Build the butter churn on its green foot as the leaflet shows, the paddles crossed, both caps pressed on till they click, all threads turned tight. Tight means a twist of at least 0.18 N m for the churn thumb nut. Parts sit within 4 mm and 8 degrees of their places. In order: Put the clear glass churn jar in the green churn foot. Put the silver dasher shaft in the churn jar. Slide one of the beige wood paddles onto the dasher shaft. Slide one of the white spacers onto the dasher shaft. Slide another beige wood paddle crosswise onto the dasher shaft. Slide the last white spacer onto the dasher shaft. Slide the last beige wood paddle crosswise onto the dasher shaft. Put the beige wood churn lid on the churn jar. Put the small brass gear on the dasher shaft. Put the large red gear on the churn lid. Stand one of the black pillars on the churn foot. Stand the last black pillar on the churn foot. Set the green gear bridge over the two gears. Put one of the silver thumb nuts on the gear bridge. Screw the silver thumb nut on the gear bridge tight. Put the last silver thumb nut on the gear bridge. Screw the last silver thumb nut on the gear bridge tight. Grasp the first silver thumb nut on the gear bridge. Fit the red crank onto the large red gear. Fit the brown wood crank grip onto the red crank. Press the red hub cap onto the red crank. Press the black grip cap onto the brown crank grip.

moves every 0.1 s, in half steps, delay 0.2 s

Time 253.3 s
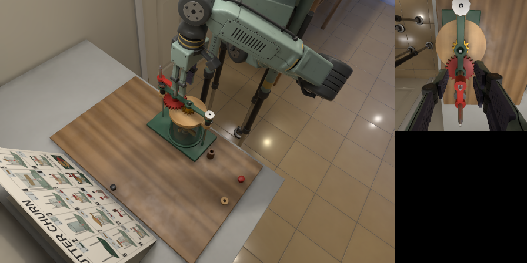C557 R507637374495600503438500421039e590610362

R579506431512502515500e589520547
R574514435511500512500e573524541
R568526441508500510500e563522539
R560550446506500509500e554530534
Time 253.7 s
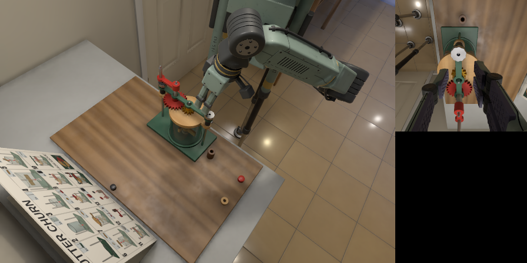C557 R521638362485598512438500422039e609618369

R555566450504500505500e550524536
R542574463502500504500e538526529
R528576475501500503500e528538515
R508584491e518544505
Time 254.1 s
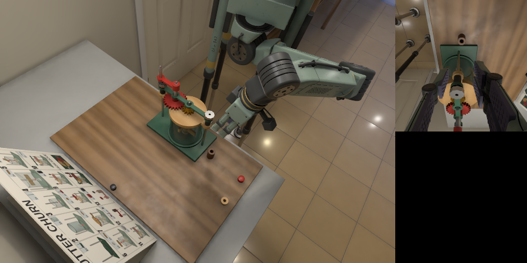C557 R536650349478596518438500422039e621624377

R493594503500500500500e515544502
R486590510
R488576511
R491556506
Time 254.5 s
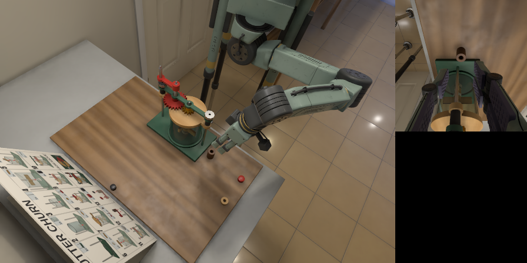C557 R537669347477596518437500422039e626633379

R495536504
R496518502
hold
hold
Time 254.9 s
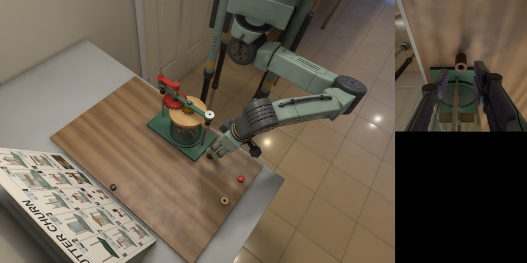C557 R535679349477596518438500422039e627641378

hold
R498516503e502500501
R493534507e500508500
R487546509e499520497
R486550510e498522496
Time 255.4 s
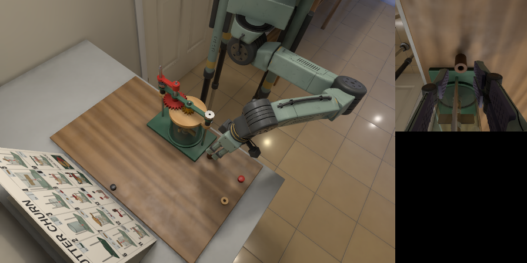C557 R535680349477596518438500422039e627641378

R490542508
R493530507
R496516502
hold
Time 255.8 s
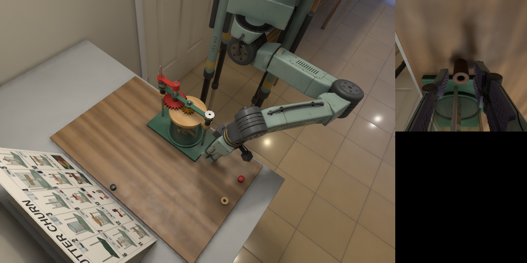C557 R532691351477596518438500422039e627645378

hold
R500498500500500500475
hold
R500500500
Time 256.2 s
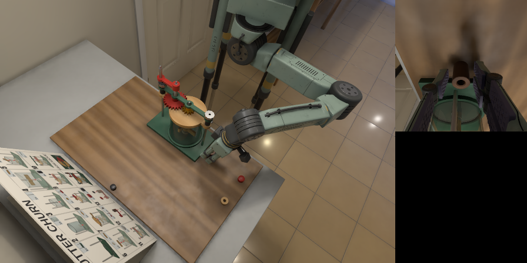C557 R532693351477596518438500422039e627647377

hold
hold
hold
hold
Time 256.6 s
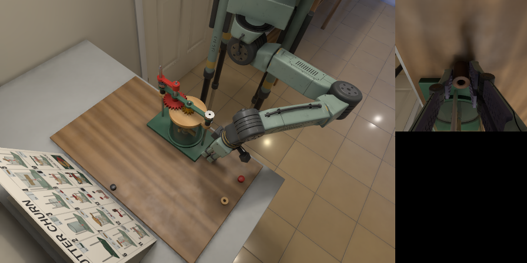C557 R532693351477596518438500422024e627647377

hold
hold
hold
R504482498
